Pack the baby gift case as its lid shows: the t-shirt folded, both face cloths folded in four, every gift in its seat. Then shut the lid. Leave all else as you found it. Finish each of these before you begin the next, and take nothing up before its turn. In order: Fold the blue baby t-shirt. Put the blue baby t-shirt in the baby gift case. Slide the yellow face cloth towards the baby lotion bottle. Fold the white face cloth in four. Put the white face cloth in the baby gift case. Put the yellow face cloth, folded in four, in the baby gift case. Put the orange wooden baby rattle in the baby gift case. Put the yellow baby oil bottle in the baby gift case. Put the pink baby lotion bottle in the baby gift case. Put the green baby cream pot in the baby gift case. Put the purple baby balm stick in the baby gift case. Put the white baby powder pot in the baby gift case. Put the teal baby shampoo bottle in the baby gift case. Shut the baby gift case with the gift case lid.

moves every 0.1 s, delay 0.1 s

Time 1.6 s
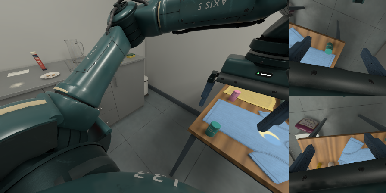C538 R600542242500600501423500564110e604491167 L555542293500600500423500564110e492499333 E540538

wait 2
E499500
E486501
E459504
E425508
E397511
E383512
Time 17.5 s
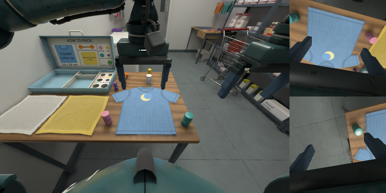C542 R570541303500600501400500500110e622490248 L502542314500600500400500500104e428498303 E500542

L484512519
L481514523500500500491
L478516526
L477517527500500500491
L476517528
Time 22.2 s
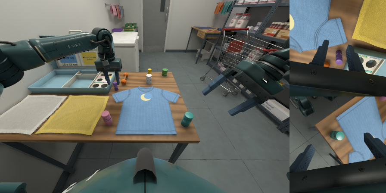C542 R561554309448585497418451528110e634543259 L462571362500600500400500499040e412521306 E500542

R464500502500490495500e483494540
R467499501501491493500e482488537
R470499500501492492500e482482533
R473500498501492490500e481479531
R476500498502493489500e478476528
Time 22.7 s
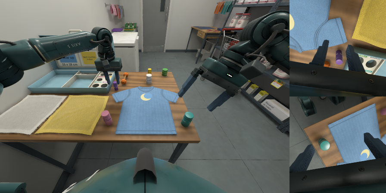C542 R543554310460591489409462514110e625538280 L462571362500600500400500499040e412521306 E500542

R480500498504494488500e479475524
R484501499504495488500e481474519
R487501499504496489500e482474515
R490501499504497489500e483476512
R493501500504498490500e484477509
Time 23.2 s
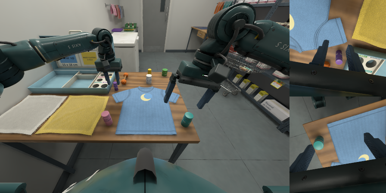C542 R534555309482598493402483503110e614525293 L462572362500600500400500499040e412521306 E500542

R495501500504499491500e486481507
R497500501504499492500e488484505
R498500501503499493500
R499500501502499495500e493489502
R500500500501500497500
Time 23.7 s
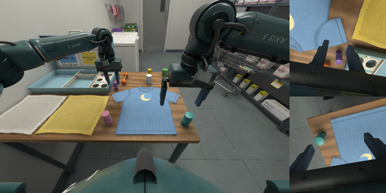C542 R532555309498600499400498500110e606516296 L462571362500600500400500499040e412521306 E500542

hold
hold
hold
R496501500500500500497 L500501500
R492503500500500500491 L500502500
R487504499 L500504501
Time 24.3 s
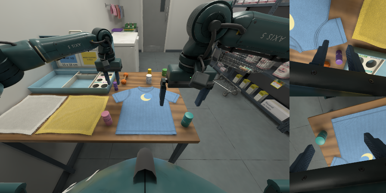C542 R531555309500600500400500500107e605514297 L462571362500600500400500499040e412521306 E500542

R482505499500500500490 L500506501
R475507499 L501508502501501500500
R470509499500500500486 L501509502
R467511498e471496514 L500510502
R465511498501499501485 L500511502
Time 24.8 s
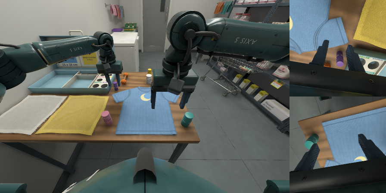C542 R520559308500600500400500500082e595513303 L462575363500600500400500500040e412523306 E500542

R464511498 L501511502
R464513498500500500487 L501511502
R465515498 L501512502
R466515499500500500488 L500513502
R467517499 L500513501
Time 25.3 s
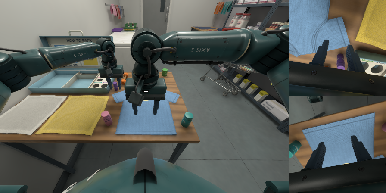C542 R501566307500600500400500500056e577514310 L462581364500600500400500500040e413525307 E500542

R467519500501500501491 L500513501
R470518500 L500513501
R473517500500500500495 L501512501
R477515500500500500500e477504501 L501510501
R481512500 L500508501
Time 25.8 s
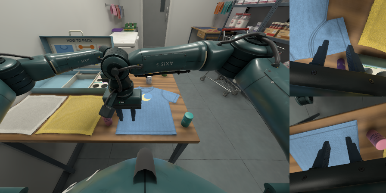C542 R485575307500600500400500500034e560518313 L463588364500600500400500500040e413529307 E500542

R487509500 L500506501
R492506500
L500501500
R499500500500500500497
R500500500500500500497
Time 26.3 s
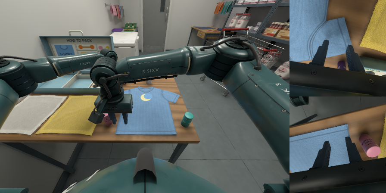C542 R478579307500600500400500500034e553520313 L463591365500600500400500500040e413530308 E500542

hold
hold
L500500500
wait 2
L500501500
hold
L500502500
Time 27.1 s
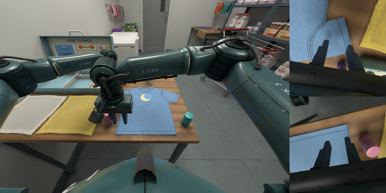C542 R478579307500600500400500500031e553520313 L463591365500600500400500500040e413530308 E500542

L500504500500500501500
L500505500
L500504500
L500504500
L500504500
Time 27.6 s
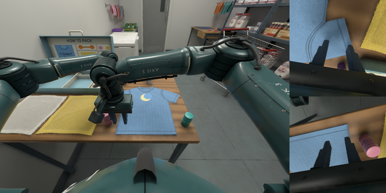C542 R478579307500600500400500500031e553520313 L463593365499600500400499500040e414531308 E500542

L500504500
L500504500
L500505500
L500505500
L500504500
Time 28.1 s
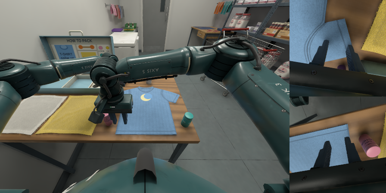C542 R478579307500600500400500500031e553520313 L463595365499600500400499500040e414532308 E500542

L500504500
L500504500
L500504500
L500504500500500500497
L500505500500500500508
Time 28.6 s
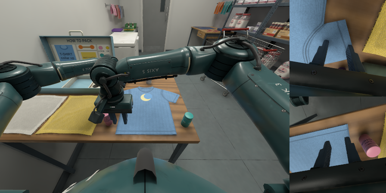C542 R478579307500600500400500500031e553520313 L463597365500600500400500500040e414533308 E500542

L500500500
hold
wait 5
L499502500
hold
L499503500
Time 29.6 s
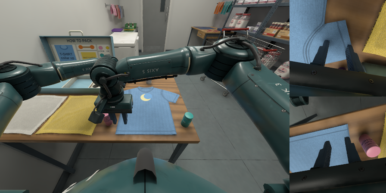C542 R478579307500600500400500500031e553520313 L463597365500600501400500500038e414533308 E500542

hold
hold
L500504500499500500497
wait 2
L499503500500500500497
hold
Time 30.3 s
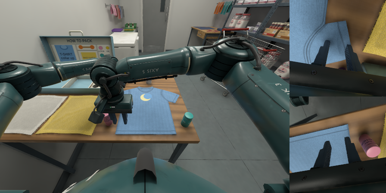C542 R478579307500600500400500500031e553520313 L463597365500600500400500500032e414533308 E500542

L499504500
L499504500500500501497
hold
hold
hold
L500504500500500500497
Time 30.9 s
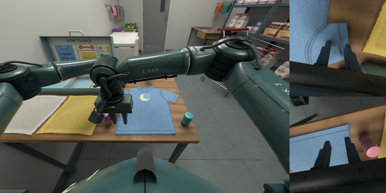C542 R478579307500600500400500500031e553520313 L463597365499600500400499500029e414533308 E500542

hold
hold
hold
L499503499499500500496
hold
L500504500
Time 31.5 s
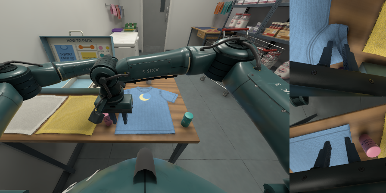C542 R478579307500600500400500500031e553520313 L463597365500600500400500500023e414533308 E500542

hold
L500504500500500500500
hold
hold
hold
hold
hold
hold
hold
hold
L500503500
hold
L500504500
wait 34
L500503500500500500496
hold
L499504500
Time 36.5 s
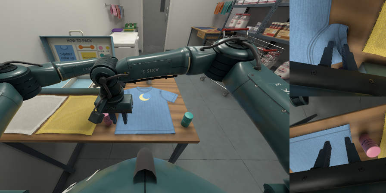C542 R478579307500600500400500500031e553520313 L463597365500600500400500500019e414533308 E500542

L499504500500500500497
hold
hold
L500504499500500500497
hold
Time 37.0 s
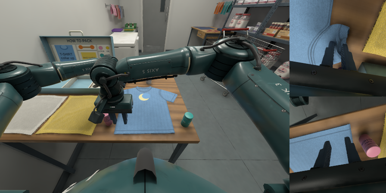C542 R478579307500600500400500500031e553520313 L463597365500600501400500500013e414533308 E500542

L500504500499500500497
hold
L500504499500500500497
hold
hold
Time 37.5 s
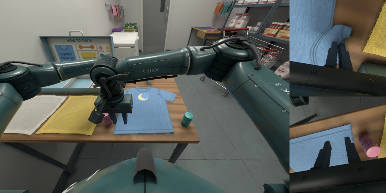C542 R478579307500600500400500500031e553520313 L463597365500600501400500500006e414533308 E500542

hold
L499504500499500500495
hold
hold
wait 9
R498504500
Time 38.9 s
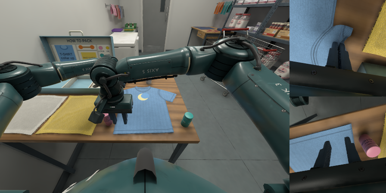C542 R478579307500600500400500500031e553520313 L463597365500600500400500500003e414533308 E500542

R495508500500500500497
R493514500
R491519500500500500497
R490522499
R491521499
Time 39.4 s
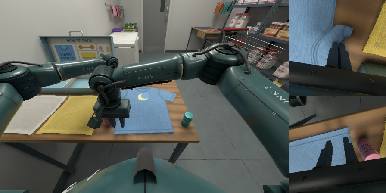C542 R475586307500600500400500500025e550523313 L463597365500600500400500500003e414533308 E500542

R494516500
R496511500
R498506500
hold
hold
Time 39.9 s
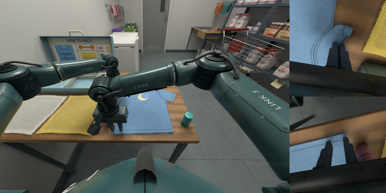C542 R473592306500600500400500500025e547527313 L463597365500600500400500500003e414533308 E500542

hold
R500501500
R500502500
R500503501
R500504501
R500505500
R500505500
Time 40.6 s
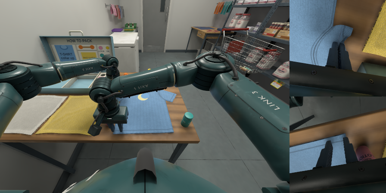C542 R473594307500600500400500500025e547527313 L463597365500600500400500500003e414533308 E500542

R500504500
R500504501
R500505501
R500505500
R500504500500500500497
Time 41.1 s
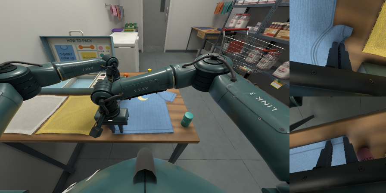C542 R473596307500600500400500500025e547528314 L463597365500600500400500500003e414533308 E500542

R500504500
R500500500 L500500500
hold
hold
L500501500
R500501500500500500503
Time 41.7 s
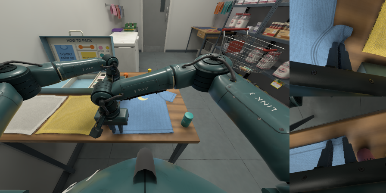C542 R473596306500600500400500500022e547529313 L463597365500600500400500500003e414533308 E500542

hold
hold
R500501500500500500497
R500502500
R500503500
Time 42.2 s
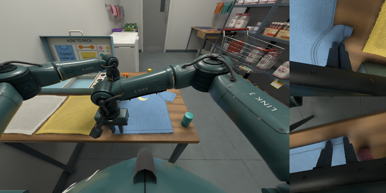C542 R473596306500600500400500500022e547529313 L463597365500600500400500500003e414533308 E500542

R500503500500500500497
R501503500
R502503500499500500497
hold
R502503500500500500496
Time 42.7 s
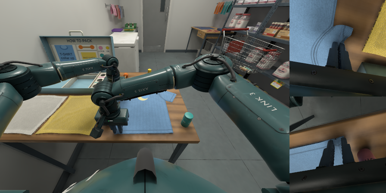C542 R473596306500600500400500500016e547529314 L463597365500600500400500500003e414533308 E500542

R503503500
R503503500500500500497
R503503500
R503503500500500500497
R503503500
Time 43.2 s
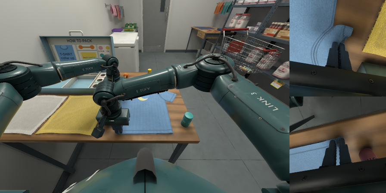C542 R474596306500600500400500500008e548529314 L463597365500600500400500500003e414533308 E500542

R503503500
R503503500
R503503500
R502503500500500499490
hold
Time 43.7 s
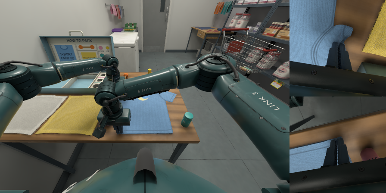C542 R475596306500600500400500500004e549529314 L463597365500600500400500500003e414533308 E500542

hold
R502502500500500501500 L500499501
R502501500 L501497501500500501500
R502499501500500502500 L502493500500500502500
R501497500500500504500 L503490500500500503500
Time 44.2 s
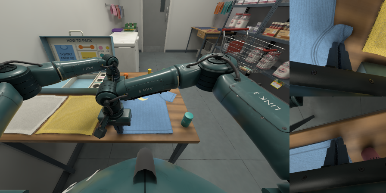C542 R475596306499600500400499500003e550528314 L463597365499600500400499500003e414533308 E500542

R502495500500500505500 L505487500500500503500
R503494500500500506500 L507485500500500504500
R503493501500500506500 L509484501500500504500
R503494500500500507500 L511485501500500505500
R504494500500500507500 L513486500500500505500
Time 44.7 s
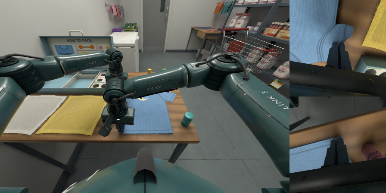C542 R477593306490599500401490500003e556528314 L466590365493600500400493500003e418529310 E500542

R505495500500500506500 L514487500500500505500
R506495500500500506500 L515489501500500504500
R506496500500500506500 L516492501500500504500
R507497500499500506500 L517493501500500505500
R507497500499500506500 L518494500500500505500
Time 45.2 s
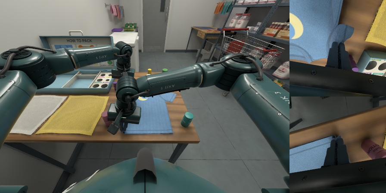C542 R479591306478598500402478500003e566529314 L473583365485599500401485500003e428525312 E500542

R507498500500500506500 L519496500500500504500
R506499500501500506500 L518497500500500504500
R507499500500500506500 L518499501500500505500
R507499500500500507500 L518501501501501505500
R507501500500500507500 L519504500500501504500
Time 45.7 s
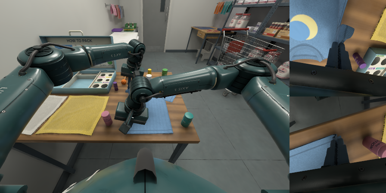C542 R483589306468595500405468500003e576531313 L483581365476597500403476500003e441524314 E500542

R507502500500500506500 L518505500500500504500
R506502500500500506500 L517507501500500505500
R506503500500500507500 L516509501500500505500
R506504500500500507500 L514511500500500505500
R505504500500500507500 L513513500501500505500
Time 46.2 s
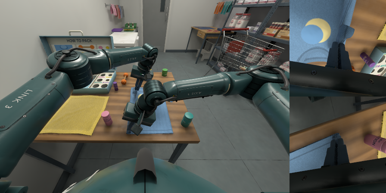C542 R487590306456590500410456500003e586536311 L493584366468595500405468500003e456527314 E500542

R504505500500500507500 L511514501501500505500
R503506500500500507500 L509514501500500505500
R502505500500500506500 L506513500500500504500
R502504500500500504500 L504510500500500503500
R501503500500500503500 L502508500500500502500
